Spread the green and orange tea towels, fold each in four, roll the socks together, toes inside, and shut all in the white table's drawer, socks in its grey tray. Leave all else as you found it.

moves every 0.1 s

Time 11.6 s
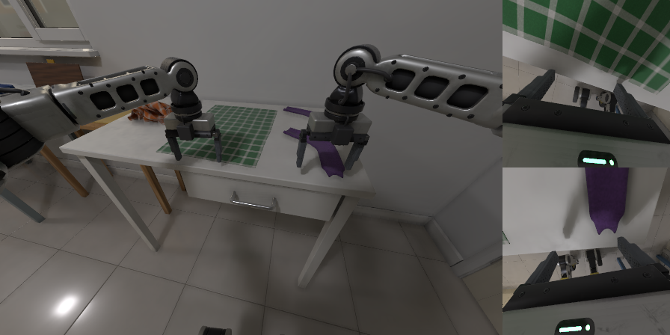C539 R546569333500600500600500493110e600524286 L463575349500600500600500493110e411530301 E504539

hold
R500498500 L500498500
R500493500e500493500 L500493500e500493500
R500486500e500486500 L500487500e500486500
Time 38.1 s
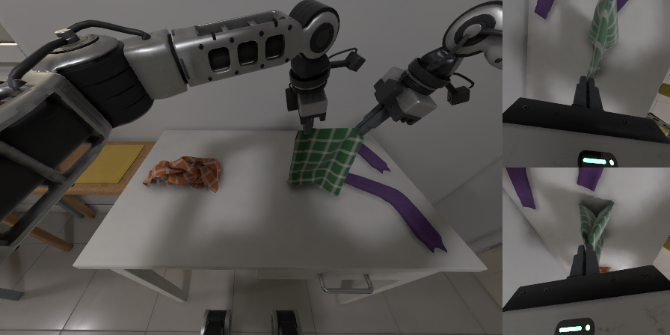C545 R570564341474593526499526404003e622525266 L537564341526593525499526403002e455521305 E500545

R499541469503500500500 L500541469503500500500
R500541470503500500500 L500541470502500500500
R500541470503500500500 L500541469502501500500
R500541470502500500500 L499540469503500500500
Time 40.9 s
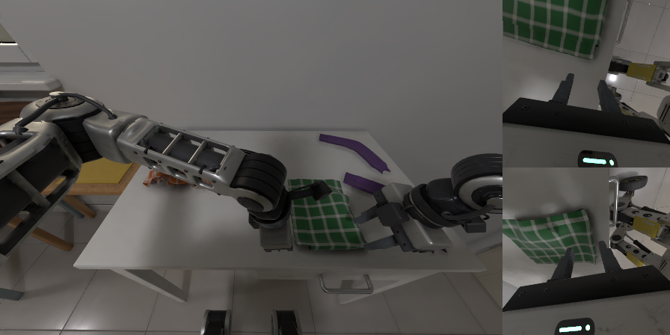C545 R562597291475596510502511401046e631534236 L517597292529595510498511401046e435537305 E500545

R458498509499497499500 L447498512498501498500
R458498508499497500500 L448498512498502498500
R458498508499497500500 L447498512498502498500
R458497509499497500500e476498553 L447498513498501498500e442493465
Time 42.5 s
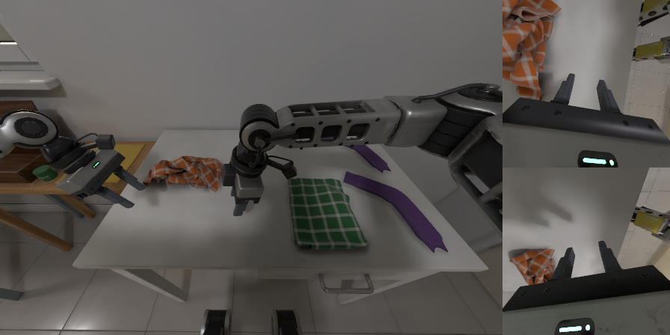C545 R489593308477597497520502402046e576534304 L424593314544590498492502400043e373535249 E500545

R460500515499497501500 L449500517499501498500e499498501
R462503520499497500500 L453504522498501498500e502497513
R470509529499498500500 L462509531
R480516539 L474515541499501500500
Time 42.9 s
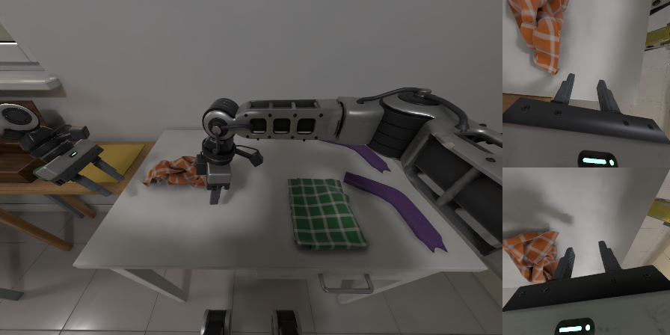C545 R475596319477597494523499403046e559537306 L406595325547588496491500400043e375535254 E500545

R491520547 L487521547
R498523550 L497523550500500500500
R501518537 L501518537
R502509517 L502509517
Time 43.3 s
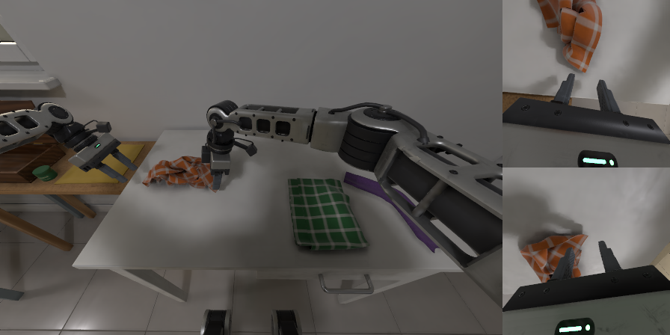C545 R473603335477597494523499403046e549542305 L404603342548588494490499401043e384539273 E500545

hold
hold
hold
hold
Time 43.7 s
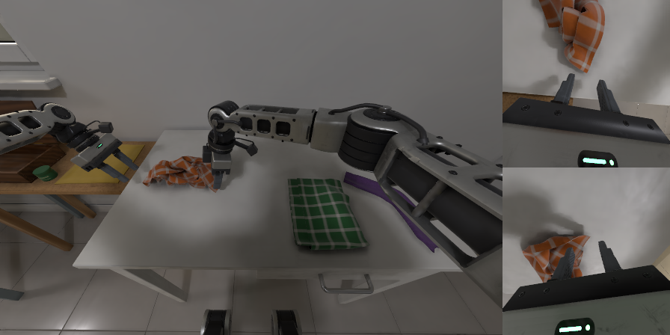C545 R473604336476597494523500403046e550542305 L404603342547588495490500400043e385540274 E500545

R496514500 L507514500
R493527499 L514527499
R493527498 L514528499
R496518499 L511518499
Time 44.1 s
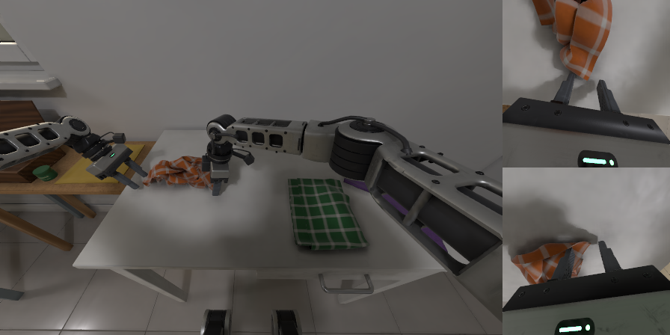C545 R471613335476597494523500403046e546547304 L409613342547588495490499400043e386543275 E500545

R497513499 L508511499e502501502
R498510500500499500487 L505508500500500500489
R499506502 L502504503
R499506504499500500487 L502504505500500500485
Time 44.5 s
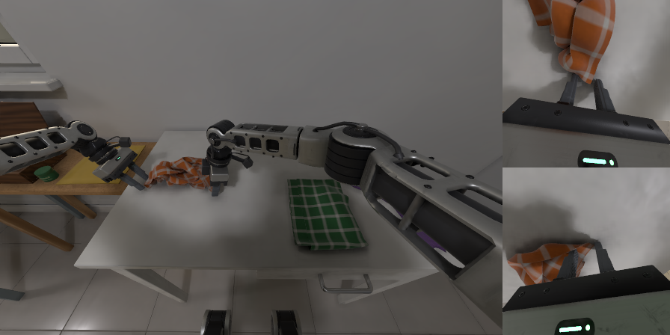C545 R470615337476597495524501403023e544549304 L410615343547588495490500400022e387544277 E500545

R498506505 L502504507
R499506505499500499490 L502504507500500500490
R499506507 L502504509
R499506507499500500494 L502504508500500500495
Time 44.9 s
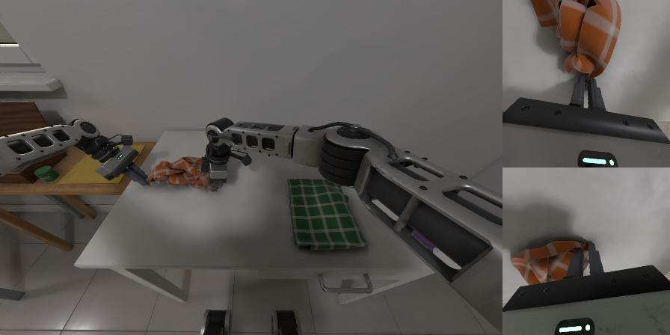C545 R469615339476597495523500403003e542549304 L410615345546588495490499400003e388545279 E500545

R499506507500500500494 L502504509
R500506506 L502505508
R500506505
hold
